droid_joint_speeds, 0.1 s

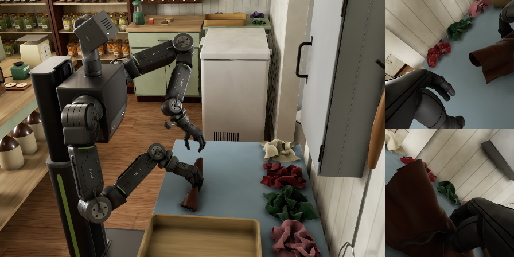R joints 4 22 -45 127 -31 -81 56, 439 -95 804, 37 -6 -93, 92 -14 37, 0, tips 14 36 102, 19 47 105, 5 45 103, -9 36 47, -18 35 43. L joints 112 30 -139 136 33 -62 119, 406 96 852, 0 -1 -100, -99 15 0, 35, tips 13 -15 104, 20 -63 105, 6 -63 106, -8 -34 55, -18 -33 50. Torso joints 675. Base. Camera 596 -1253 1675, -13 87 -47, 99 13 -3

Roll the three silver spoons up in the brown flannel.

[-0.16, -0.18, 0.18, -0.06, -0.10, 0.15, -0.12, 1.00, 0.000, 0.000, 0.000, 0.000, 0.000, 0.000, 0.000, 0.000, 0.000, 0.000, 0.000, 0.000, 0.000, 0.000, 0.000, 0.01, 0.00, 0.00, 0.00, 0.01, 0.00, 0.00, 0.57, 0.000, 0.000, 0.000, 0.000, 0.000, 0.000, 0.000, 0.000, 0.000, 0.000, 0.000, 0.000, 0.000, 0.000, 0.000, -0.003, 0.000, 0.000, 0.00]
